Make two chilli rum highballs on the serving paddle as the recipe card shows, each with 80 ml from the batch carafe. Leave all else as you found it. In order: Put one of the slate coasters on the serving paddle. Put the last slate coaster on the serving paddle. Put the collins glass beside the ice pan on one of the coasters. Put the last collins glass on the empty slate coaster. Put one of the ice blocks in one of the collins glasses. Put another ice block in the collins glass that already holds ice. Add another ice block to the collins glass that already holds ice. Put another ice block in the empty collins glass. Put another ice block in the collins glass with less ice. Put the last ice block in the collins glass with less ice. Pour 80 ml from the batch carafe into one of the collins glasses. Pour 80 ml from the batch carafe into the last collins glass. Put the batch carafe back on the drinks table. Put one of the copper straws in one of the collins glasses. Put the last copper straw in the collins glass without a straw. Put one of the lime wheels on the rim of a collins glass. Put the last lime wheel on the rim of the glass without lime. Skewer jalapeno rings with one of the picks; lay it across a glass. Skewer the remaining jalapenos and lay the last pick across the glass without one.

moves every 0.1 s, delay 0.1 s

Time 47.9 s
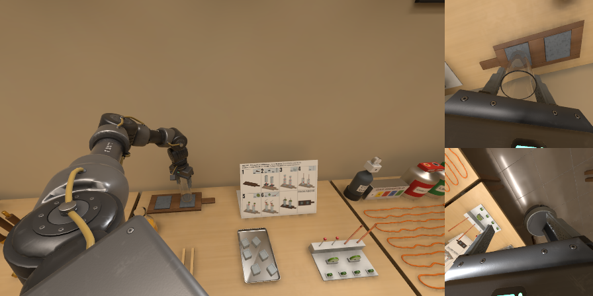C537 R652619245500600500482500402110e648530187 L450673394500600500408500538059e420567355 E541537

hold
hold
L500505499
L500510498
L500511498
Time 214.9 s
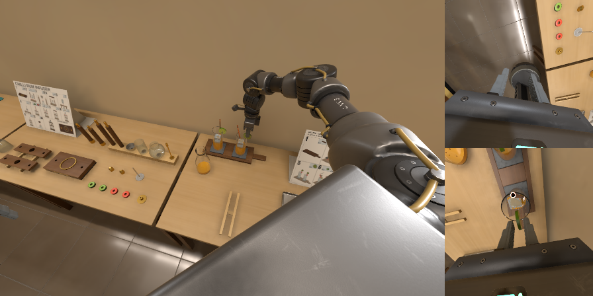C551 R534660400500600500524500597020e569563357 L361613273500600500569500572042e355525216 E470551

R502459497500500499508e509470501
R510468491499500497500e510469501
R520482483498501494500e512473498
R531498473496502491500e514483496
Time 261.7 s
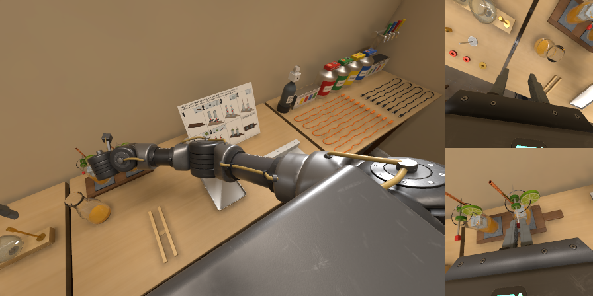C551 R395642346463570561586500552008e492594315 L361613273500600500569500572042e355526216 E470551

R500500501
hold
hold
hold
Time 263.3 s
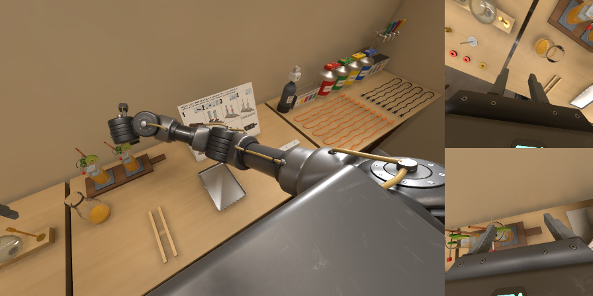C551 R409626369463571560585500552100e504594328 L361613273500600500569500572042e355526216 E470551

R528487548
R529487547e518493516
R530486546
R532486543
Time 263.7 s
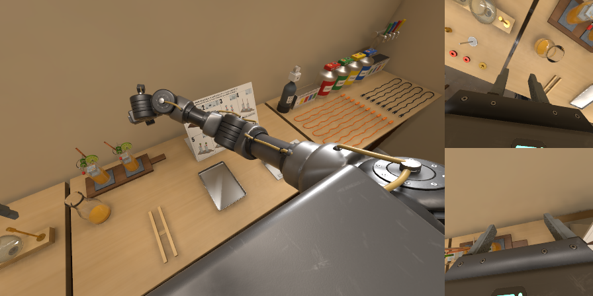C551 R420620390463571560585500552100e512590335 L361613273500600500569500572042e355526216 E470551

R535485542
R538485539
R540485536
R542483531
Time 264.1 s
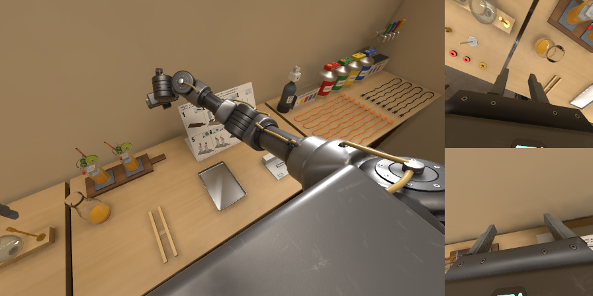C551 R434615407463571560585500552100e520586342 L361613273500600500569500572042e355526216 E470551

R546482526e526499510
R548481519
R551481514
R551480506
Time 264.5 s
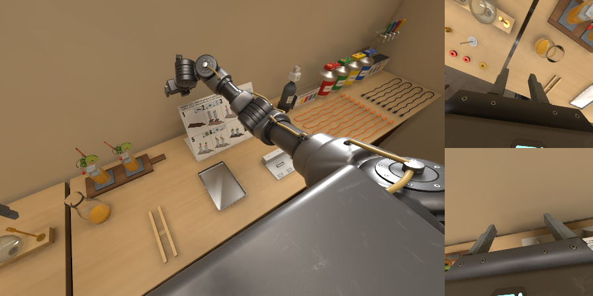C551 R452607419463571560585500552100e531585347 L361613273500600500569500572042e355526216 E470551

R550482499
R538486495
R525491494
R516494493
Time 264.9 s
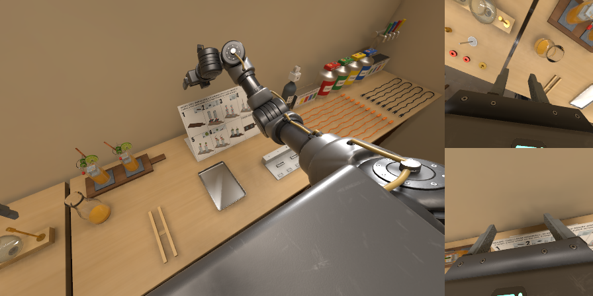C551 R472600420463570561585500552100e541587349 L361613273500600500569500572042e355526216 E470551

R516494494
R514490495501500500500e520485509
R518490493500500500500e543466517
R531487486e561452518
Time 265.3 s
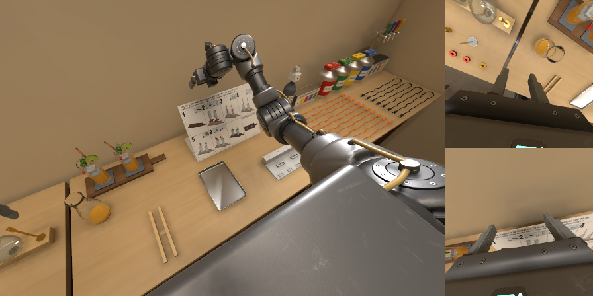C551 R478597418463570561585500552100e546585350 L361613273500600500569500572042e355526216 E470551

R543485477e570447512
R546483470e567448504
R544483467e560452497
R541482465e554456492
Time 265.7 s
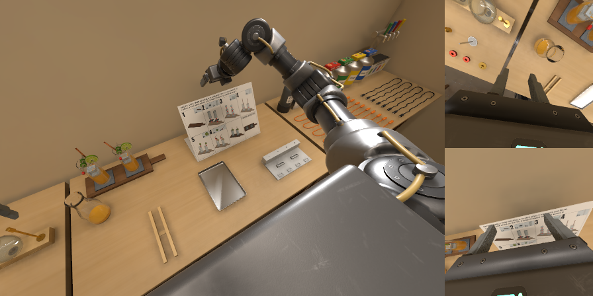C551 R493590410463570562586499552100e572565356 L361613273500600500569500572042e355526216 E470551

R539482464e549459488
R538482463e544460484
R538481463e540463482
R536481462e538465479
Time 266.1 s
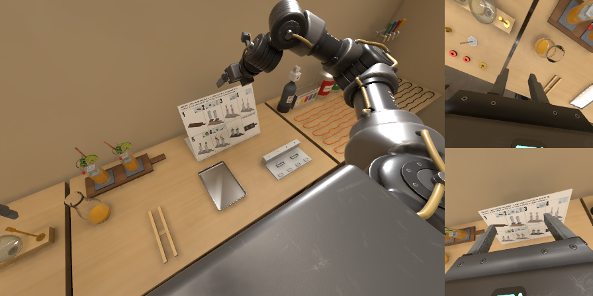C551 R511582396463570562586499552100e594548351 L361613273500600500569500572042e355526216 E470551

R533482463e535466477
R527486469e529475479
R520490477e521483483
R510495488
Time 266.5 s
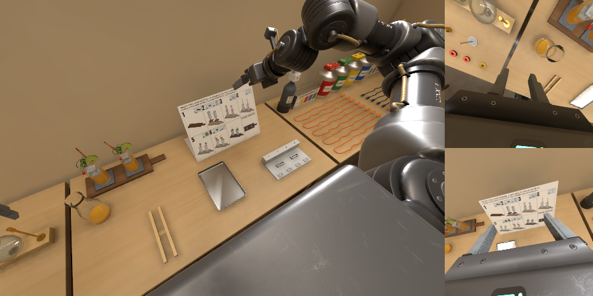C551 R524575382463570561585500552100e608536343 L361613273500600500569500572042e355526216 E470551

hold
hold
hold
hold
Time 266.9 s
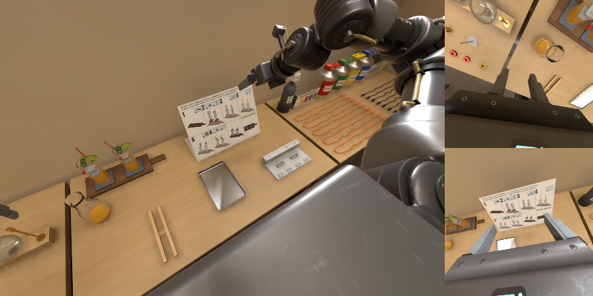C551 R527574379463570561585500552100e611534340 L361613273500600500569500572042e355526216 E470551

R500499499
R500498499
hold
hold
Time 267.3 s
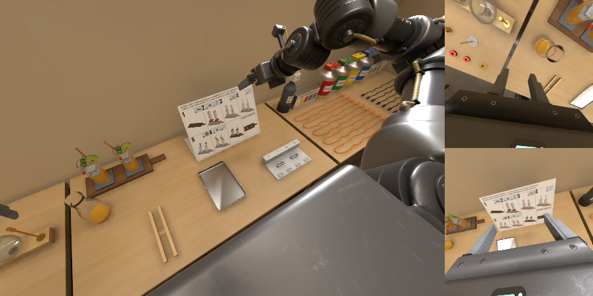C551 R527574379463570561585500552100e611534341 L361613273500600500569500572042e355526216 E470551

hold
hold
hold
hold
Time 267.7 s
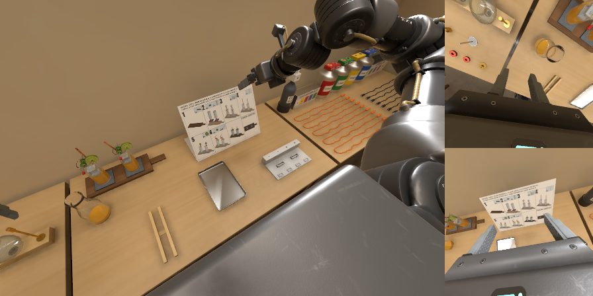C551 R527573379463570561585500552100e611533340 L361613273500600500569500572042e355526216 E470551

hold
hold
hold
hold
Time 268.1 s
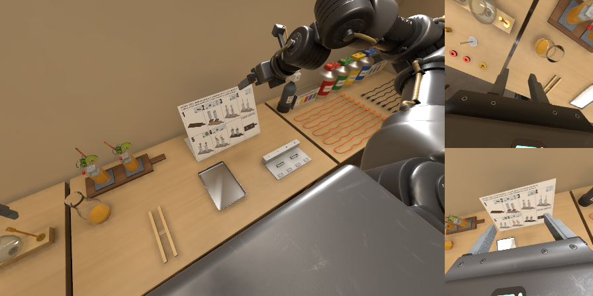C551 R527573379463570561585500552100e611533340 L361613273500600500569500572042e355526216 E470551

hold
hold
hold
hold
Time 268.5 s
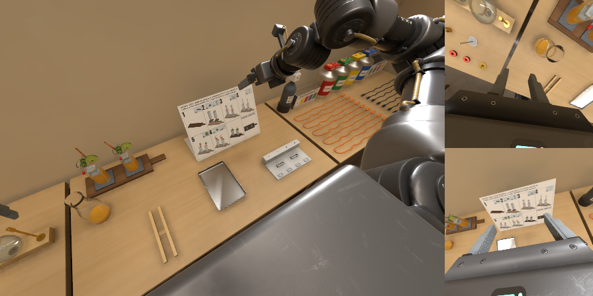C551 R527573379463570561585500552100e611533340 L361613273500600500569500572042e355526216 E470551

hold
hold
hold
hold
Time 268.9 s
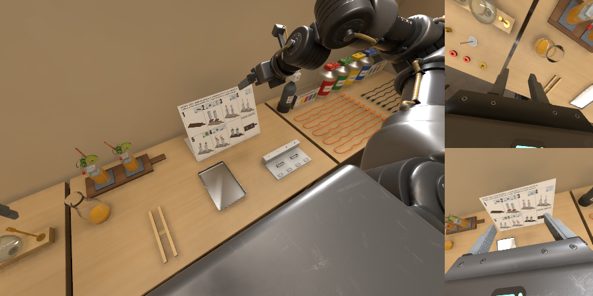C551 R527573379463570561585500552100e611533340 L361613273500600500569500572042e355526216 E470551

done
